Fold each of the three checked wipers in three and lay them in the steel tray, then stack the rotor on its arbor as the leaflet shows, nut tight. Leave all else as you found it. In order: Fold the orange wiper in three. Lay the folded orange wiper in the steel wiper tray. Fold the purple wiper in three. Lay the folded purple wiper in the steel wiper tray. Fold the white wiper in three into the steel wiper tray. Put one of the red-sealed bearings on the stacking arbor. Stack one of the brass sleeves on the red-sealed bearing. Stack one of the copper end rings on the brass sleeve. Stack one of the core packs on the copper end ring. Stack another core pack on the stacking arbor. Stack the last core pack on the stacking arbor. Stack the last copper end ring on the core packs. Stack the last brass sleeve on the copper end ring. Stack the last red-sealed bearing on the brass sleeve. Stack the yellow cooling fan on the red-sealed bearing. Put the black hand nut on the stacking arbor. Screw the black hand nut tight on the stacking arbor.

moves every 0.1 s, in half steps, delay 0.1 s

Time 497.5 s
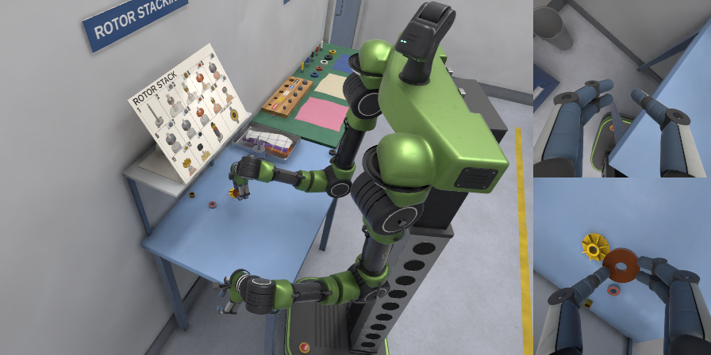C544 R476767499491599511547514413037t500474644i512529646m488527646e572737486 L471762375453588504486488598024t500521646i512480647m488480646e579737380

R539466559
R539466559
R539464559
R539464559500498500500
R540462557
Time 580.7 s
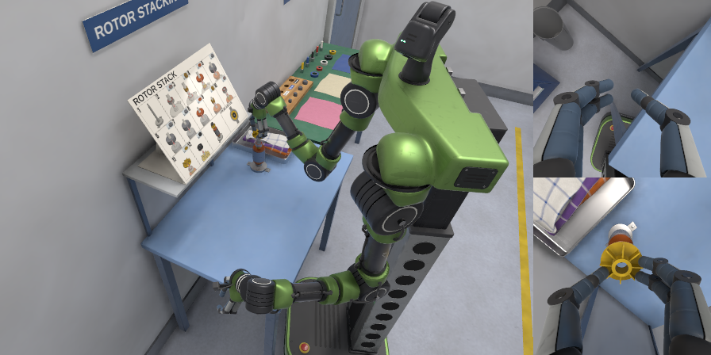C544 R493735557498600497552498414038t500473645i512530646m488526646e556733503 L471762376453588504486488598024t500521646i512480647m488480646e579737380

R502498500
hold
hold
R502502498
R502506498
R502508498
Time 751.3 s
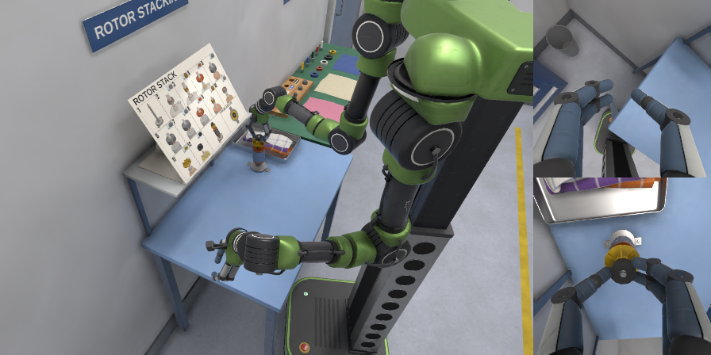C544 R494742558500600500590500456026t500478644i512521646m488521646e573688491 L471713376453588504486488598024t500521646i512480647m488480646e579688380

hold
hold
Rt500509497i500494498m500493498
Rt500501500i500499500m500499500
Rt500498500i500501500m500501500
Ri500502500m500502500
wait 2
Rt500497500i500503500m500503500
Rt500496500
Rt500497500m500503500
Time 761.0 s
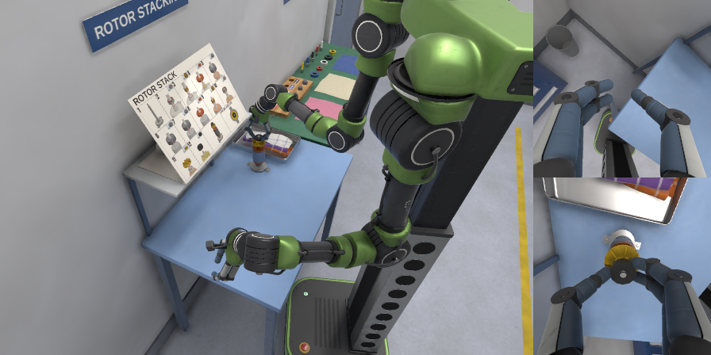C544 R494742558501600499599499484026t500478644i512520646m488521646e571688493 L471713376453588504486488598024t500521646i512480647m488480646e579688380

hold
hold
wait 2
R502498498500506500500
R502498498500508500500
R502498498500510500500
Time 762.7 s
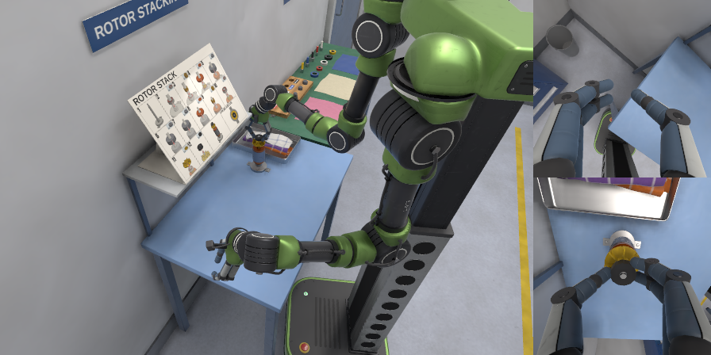C544 R494742559501600499597499474025t500478644i512519646m488522646e572688493 L471713376453588504486488598024t500521646i512480647m488480646e579688380

R501498494500506500500
R501498494500506500500
R501498494500508502500
R501498494500510502500
R501498494500512500500
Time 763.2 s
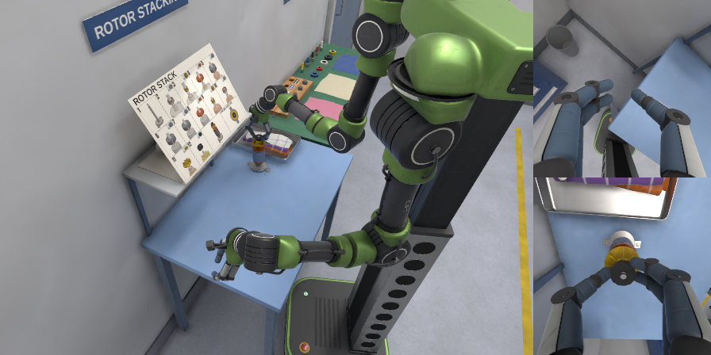C544 R494742559501600499596499471025t500478644i512519646m488522646e572688493 L471713376453588504486488598024t500521646i512480647m488480646e579688380

R501498494500512500500
R499498494500510500500
R499498494500510500500
R499498494500510500500
R499498492500512500500
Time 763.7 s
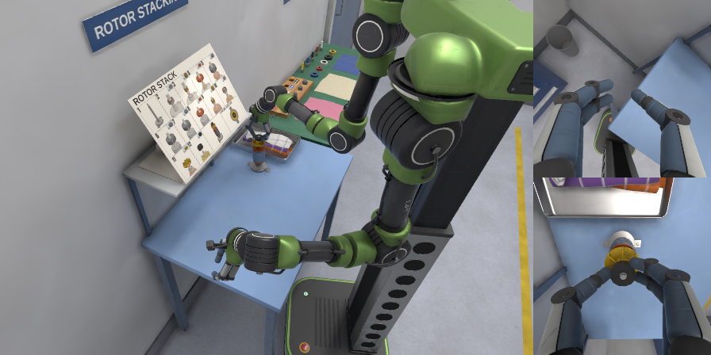C544 R495742559501600499594499465025t500478644i512518646m488523646e572688492 L471713376453588504486488598024t500521646i512480647m488480646e579688380

R499498492500512502500
R499498492500512502500
R499498492500512502500
R499498492500512500500i500485494m500477492
R499498492500512500500
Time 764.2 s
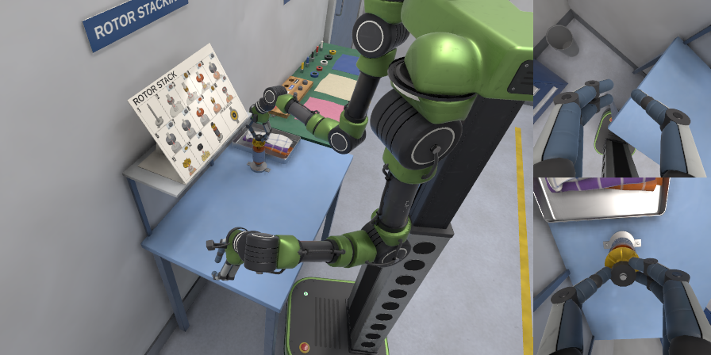C544 R495742559500600499591499459025t500478644i512517645m488523646e573688492 L471713376453588504486488598024t500521646i512480647m488480646e579688380

hold
hold
hold
hold
R501498496500500500500
hold
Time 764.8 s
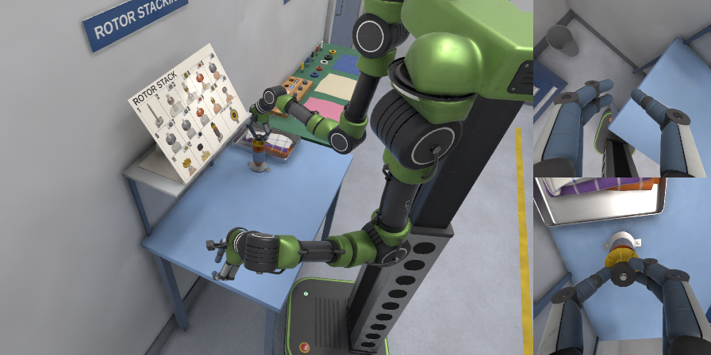C544 R495742559501600500590499456025t500478644i512517645m488523646e573688492 L471713376453588504486488598024t500521646i512480647m488480646e579688380

hold
hold
R502498498500500500500
hold
hold
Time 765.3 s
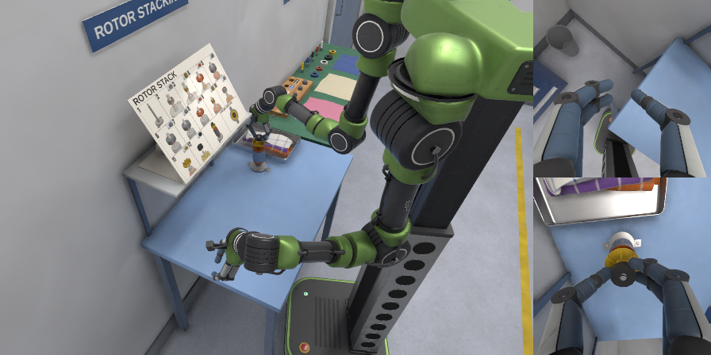C544 R495742559501600500590499457025t500478644i512517645m488523646e572688492 L471713376453588504486488598024t500521646i512480647m488480646e579688380

hold
R502498498500500500500
Ri500487494m500476490
hold
hold
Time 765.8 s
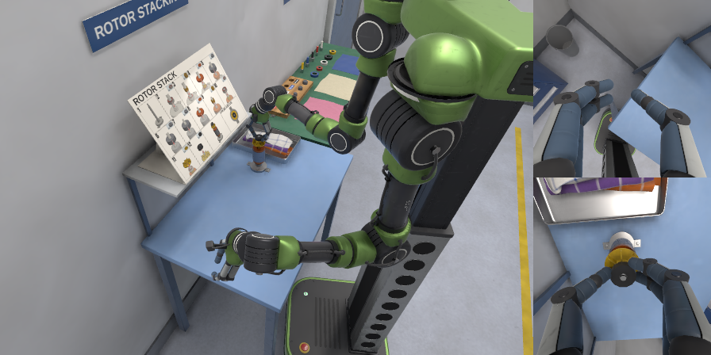C544 R495742559501600500591499458024t500478644i512517645m488523646e572688492 L471713376453588504486488598024t500521646i512480647m488480646e579688380

hold
Rt500513496i500493498m500487496
Rt500501500i500499500m500499500
Rt500499500i500501500m500501500
Rt500498500i500502500m500502500
Rt500497500i500503500m500503500
hold
Ri500502500m500501500
Rt500501500
R500498498500502500500t500496500i500508500m500503500
R499496494500506502500i500509500m500504500
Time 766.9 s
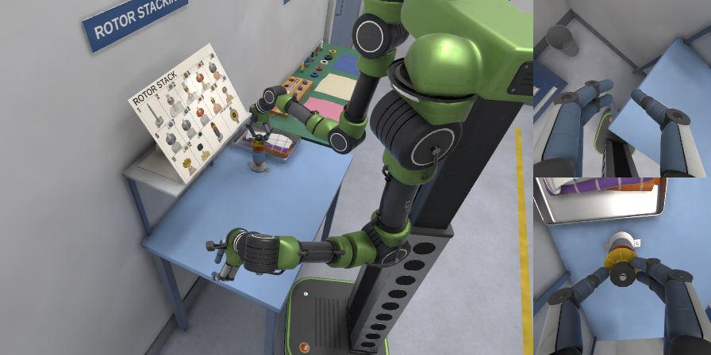C544 R495742559501600500591499458033t500474645i512521646m488527646e572688492 L471713376453588504486488598024t500521646i512480647m488480646e579688380

R497492491500508502500t500494500i500509500m500505500
R499486492
R501476496t500494501i500506501m500505500
R502460498
R506448499500496500500t500495500i500505500m500505500
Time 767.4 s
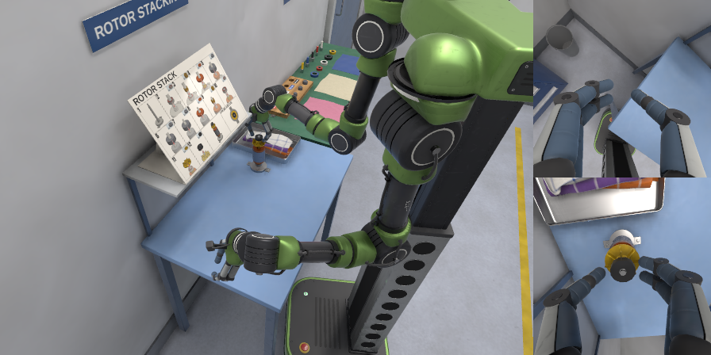C544 R494740558500600499589499454047t500467645i512531646m488532646e573688491 L471713376453588504486488598024t500521646i512480647m488480646e579688380

R518438501500490500500t500497500
R534438503500482500500t500496500i500504500m500504500
R554442504502478502500
R568450507502476502500t500497500i500504500m500503500
R572460505500476500500
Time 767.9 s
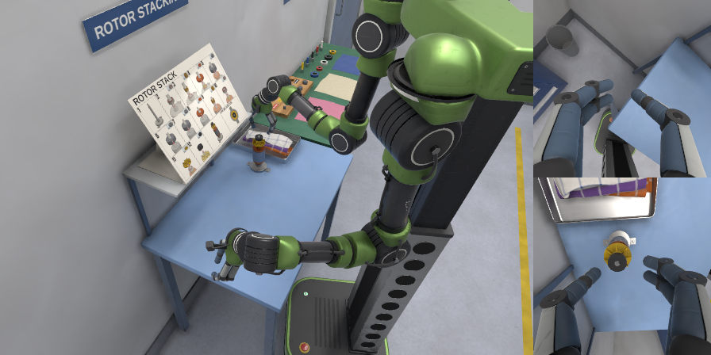C544 R499729559500600500592500461059t500461645i512537647m488538646e574689491 L471713376453588504486488598024t500521646i512480647m488480646e579688380

R572466505500478500500t500498500i500503500m500502500
R572474505500480500500m500502500
R574478506500480500500t500498500i500502500m500502500
R578480506500480500500m500502500
R580484505500482498500t500498500i500502500m500502500
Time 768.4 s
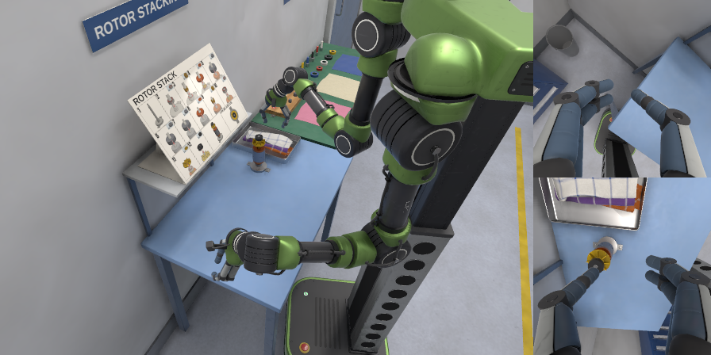C544 R513723560499600500597501476065t500458645i512541646m488540646e578689487 L471713376453588504486488598024t500521646i512480647m488480646e579688380

R578486504500484498500
R568490503500486500500
R552494502500488500500
R536498502
hold
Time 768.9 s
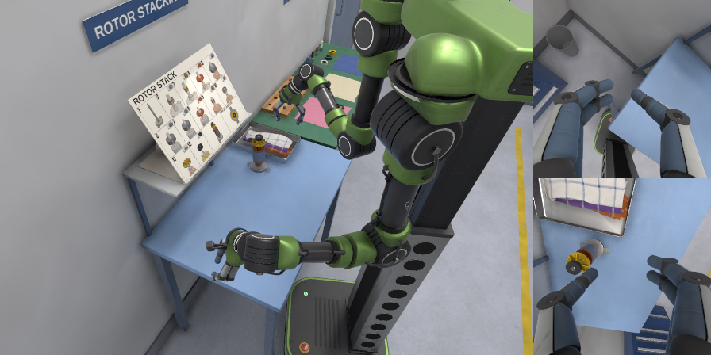C544 R527720561499600500599501487068t500457645i512542646m488542646e579689483 L471713376453588504486488598024t500521646i512480647m488480646e579688380

hold
hold
hold
R502498498 Lt500507500i500493500m500492500
Lt500516500i500485500m500484500
Lt500522500i500478500m500478500
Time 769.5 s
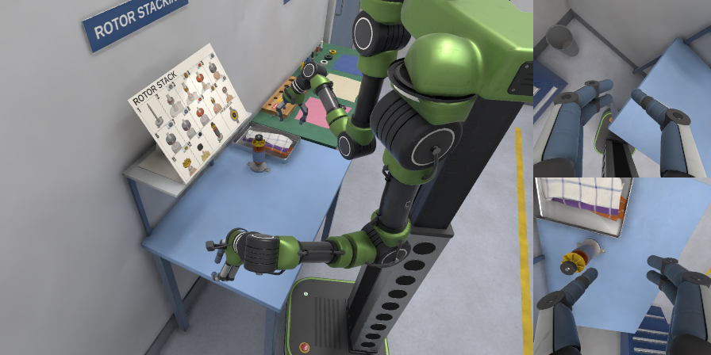C544 R529720561499600500599501489068t500457645i512542646m488542646e579689483 L471713376453588504486488598027t500523646i512479647m488479646e579688380

hold
hold
hold
Lt500501500
hold
hold
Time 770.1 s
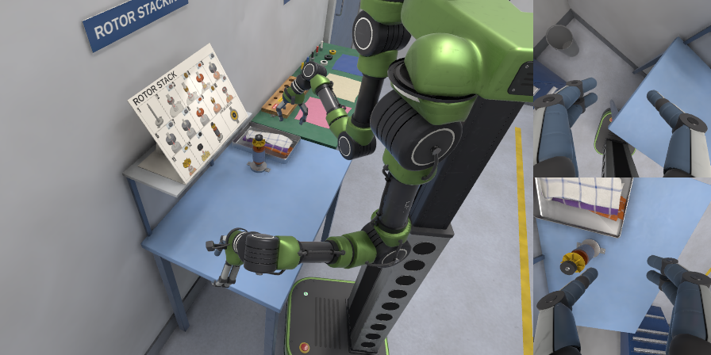C544 R529720561500600500599501489068t500457645i512542646m488542646e579689483 L471713376453588504486488598070t500544646i512457647m488457646e579688380

hold
hold
hold
hold
L503500496
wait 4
L502498500
hold
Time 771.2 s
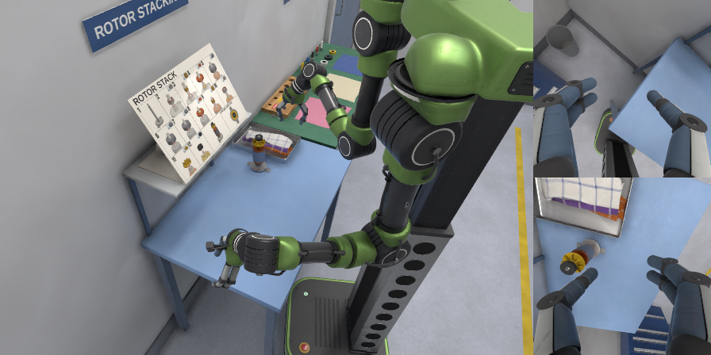C544 R529720561500600500599501489068t500457645i512542646m488542646e579689483 L471713375453588504486488598070t500544646i512457647m488457646e579688380

hold
hold
hold
hold
hold
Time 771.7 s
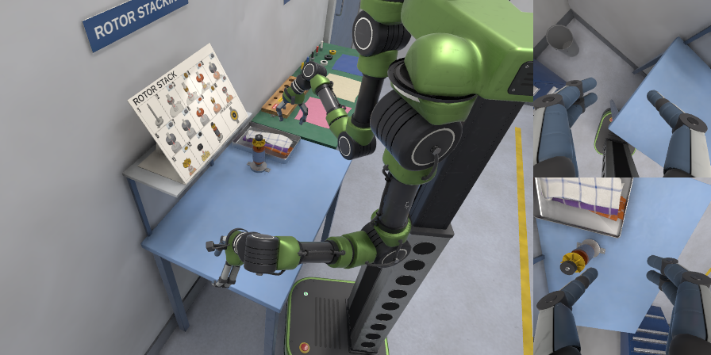C544 R529720561500600500599501489068t500457645i512542646m488542646e579689483 L471713375453588504486488598070t500544646i512457647m488457646e579688380

done
